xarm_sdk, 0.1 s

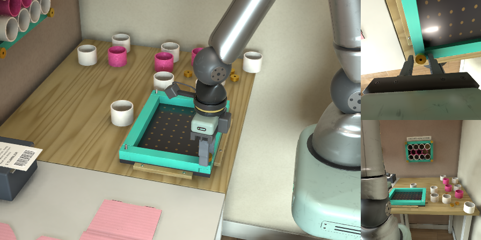R 340 119 55, 0 0 -100, -9 -100 0, 35. Camera 203 1015 747, 18 -81 -55, -97 -23 3
arm.set_servo_cartesian([340.1, 118.6, 54.7, 179.8, 0.2, -5.2])
arm.set_gripper_position(270)

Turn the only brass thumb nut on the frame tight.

arm.set_servo_cartesian([340.1, 118.2, 54.7, 179.8, 0.2, 1.6])
